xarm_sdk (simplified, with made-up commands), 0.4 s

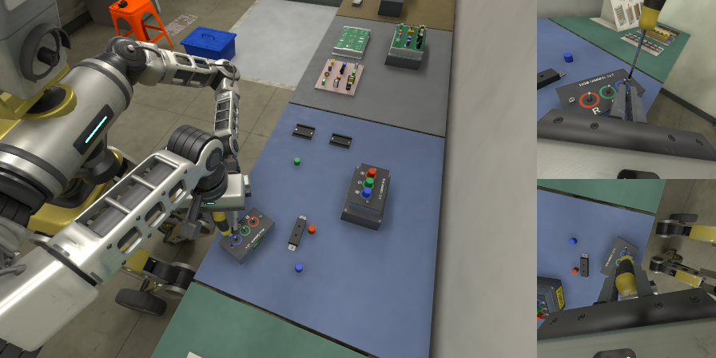R 388 -91 874, 0 0 -100, -96 -27 0, 24. L 375 -43 745, 33 -89 -33, -94 -35 0, 6. Base. Camera 560 -324 1382, -17 56 -81, 97 23 -4
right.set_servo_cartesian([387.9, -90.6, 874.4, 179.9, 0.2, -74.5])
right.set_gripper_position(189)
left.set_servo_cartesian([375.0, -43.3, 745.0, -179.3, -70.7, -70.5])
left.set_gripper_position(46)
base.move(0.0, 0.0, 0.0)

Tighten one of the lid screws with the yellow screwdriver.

right.set_servo_cartesian([388.3, -92.0, 878.9, 180.0, 0.2, -57.3])
right.set_gripper_position(0)
left.set_servo_cartesian([375.4, -42.7, 741.1, -179.6, -70.0, -70.0])
left.set_gripper_position(62)
